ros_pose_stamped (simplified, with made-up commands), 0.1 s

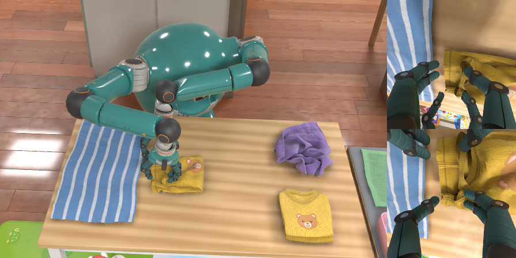R 516 -254 825, -18 -7 -98, 26 96 -12, 47, tips 0 -32 145, 12 31 146, -12 31 146. L 425 -235 825, 15 -20 -97, 29 95 -15, 47, tips 0 32 145, 12 -31 147, -12 -31 147. Base. Camera 1518 -526 1993, -68 26 -68, 34 94 2
right_pose: {position: {x: 0.5157, y: -0.2542, z: 0.8250}, orientation: {x: -0.136, y: -0.986, z: 0.048, w: 0.086}}
right_gripper: {position: 0.0467}
right_thumb: {thumb_x: 0.0000, thumb_y: -0.0323, thumb_z: 0.1453}
right_index: {index_x: 0.0115, index_y: 0.0314, index_z: 0.1462}
right_middle: {middle_x: -0.0115, middle_y: 0.0314, middle_z: 0.1464}
left_pose: {position: {x: 0.4245, y: -0.2353, z: 0.8249}, orientation: {x: 0.138, y: 0.982, z: -0.087, w: 0.090}}
left_gripper: {position: 0.0467}
left_thumb: {thumb_x: 0.0000, thumb_y: 0.0325, thumb_z: 0.1453}
left_index: {index_x: 0.0115, index_y: -0.0312, index_z: 0.1465}
left_middle: {middle_x: -0.0115, middle_y: -0.0315, middle_z: 0.1465}
base: {forward: 0.0000, left: 0.0000, turn_left: 0.000}

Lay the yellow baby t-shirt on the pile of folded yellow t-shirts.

right_pose: {position: {x: 0.5113, y: -0.2720, z: 0.8253}, orientation: {x: -0.137, y: -0.986, z: 0.052, w: 0.085}}
right_gripper: {position: 0.0469}
right_thumb: {thumb_x: 0.0000, thumb_y: -0.0331, thumb_z: 0.1451}
right_index: {index_x: 0.0115, index_y: 0.0315, index_z: 0.1462}
right_middle: {middle_x: -0.0115, middle_y: 0.0312, middle_z: 0.1465}
left_pose: {position: {x: 0.4199, y: -0.2515, z: 0.8238}, orientation: {x: 0.138, y: 0.982, z: -0.087, w: 0.091}}
left_gripper: {position: 0.0465}
left_thumb: {thumb_x: 0.0000, thumb_y: 0.0326, thumb_z: 0.1452}
left_index: {index_x: 0.0115, index_y: -0.0319, index_z: 0.1463}
left_middle: {middle_x: -0.0115, middle_y: -0.0314, middle_z: 0.1466}
base: {forward: 0.0000, left: 0.0002, turn_left: 0.000}
